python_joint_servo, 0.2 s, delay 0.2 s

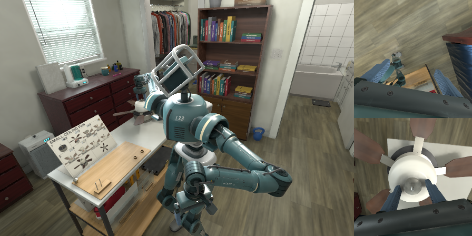R joints 62 126 -117 40 -40 75 45, -158 -780 209, -1 0 -100, -60 80 0, 60. L joints 56 81 -40 121 94 -106 107, 349 370 263, 1 0 -100, 93 -36 1, 110. Torso joints 432. Base. Camera 655 650 906, -57 -66 -49, -74 67 -4
right.servo_j([1.077, 2.204, -2.040, 0.696, -0.699, 1.304, 0.793])
right.gripper.move(0.060)
left.servo_j([0.977, 1.411, -0.703, 2.112, 1.634, -1.851, 1.873])
left.gripper.move(0.110)
torso.move(0.432)
base.move(0.000, 0.000, 0.000)

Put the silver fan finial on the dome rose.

right.servo_j([1.175, 2.241, -1.907, 0.699, -0.918, 1.368, 0.845])
right.gripper.move(0.046)
left.servo_j([0.978, 1.410, -0.703, 2.111, 1.634, -1.853, 1.873])
